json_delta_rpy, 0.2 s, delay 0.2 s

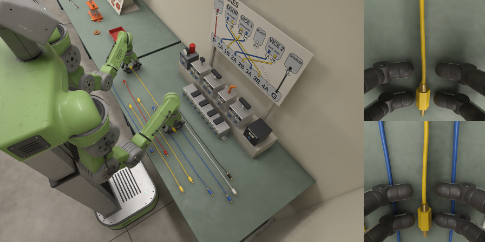R 429 -52 -3, 1 0 -100, 100 1 1, 21, tips 18 -18 130, 18 19 130, -18 18 130, -18 -18 130. L 423 489 -3, 0 1 -100, -100 -2 0, 20, tips 18 18 130, 18 -18 130, -18 -18 130, -18 18 130. Base. Camera 132 -598 1049, 29 45 -84, 85 -52 2

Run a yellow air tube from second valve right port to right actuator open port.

{"right": {"grip": 0.07, "thumb": {"thumb_x": 0.0, "thumb_y": 1.8, "thumb_z": -0.1}, "index": {"index_x": 0.0, "index_y": -2.2, "index_z": -0.1}, "middle": {"middle_x": 0.0, "middle_y": -2.6, "middle_z": -0.1}, "ring": {"ring_x": 0.0, "ring_y": 2.6, "ring_z": -0.2}}, "left": {"grip": 0.07, "thumb": {"thumb_x": 0.0, "thumb_y": -1.0, "thumb_z": 0.7}, "index": {"index_x": 0.0, "index_y": 2.2, "index_z": 0.8}, "middle": {"middle_x": 0.0, "middle_y": 1.1, "middle_z": 0.4}}}
